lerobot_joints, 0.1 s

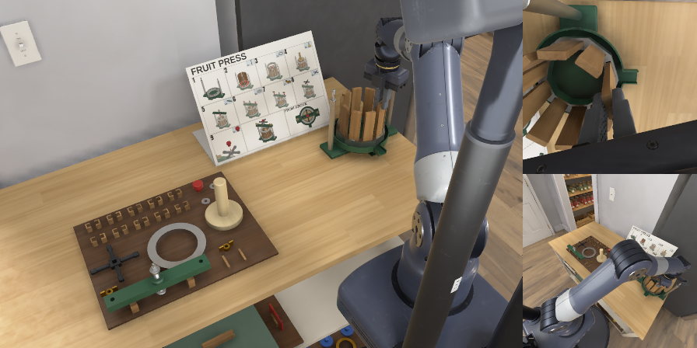R joints 27 54 57 0 69 -135, 576 -268 172, 0 -1 -100, -95 -30 0, 9. Torso joints 547. Base. Camera -342 578 1041, 66 -32 -68, -48 -88 -4
{"j1.pos": 27.3, "j2.pos": 53.5, "j3.pos": 57.1, "j4.pos": -0.4, "j5.pos": 69.1, "j6.pos": -134.5, "grip.pos": 8, "t1.pos": 546.5, "forward.pos": 0.0, "left.pos": 0.0, "turn_left.pos": 0.0}

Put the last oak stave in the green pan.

{"j1.pos": 27.3, "j2.pos": 54.4, "j3.pos": 57.4, "j4.pos": -0.3, "j5.pos": 67.8, "j6.pos": -134.6, "grip.pos": 0, "t1.pos": 546.5, "forward.pos": 0.0, "left.pos": 0.0, "turn_left.pos": 0.0}
